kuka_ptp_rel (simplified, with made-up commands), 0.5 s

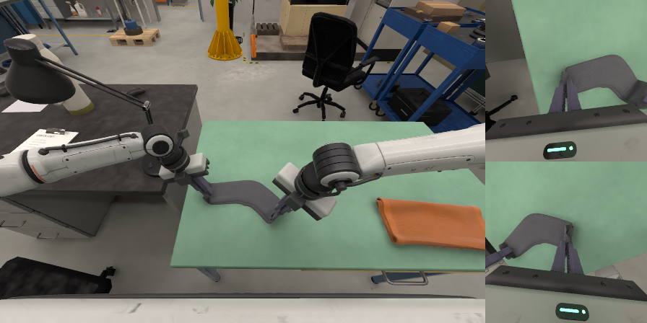R joints 90 43 -111 128 -111 64 -48, 359 -112 216, 13 16 -98, -65 -73 -21, 6. L joints 67 43 -88 101 80 -65 59, 442 121 166, 1 -29 -96, 4 -96 29, 6. Torso joints 395. Base. Head 0 52. Camera 146 0 703, 62 0 -78, 0 -100 0

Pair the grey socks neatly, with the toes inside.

R: PTP_REL {A1 -2.33, A2 -4.41, A3 2.00, A4 -8.02, A5 0.90, A6 -8.20, A7 -14.36}
R: GRIP(5.1)
L: PTP_REL {A1 0.00, A2 0.18, A3 0.03, A4 0.02, A5 0.10, A6 0.01, A7 -0.18}
L: GRIP(5.2)
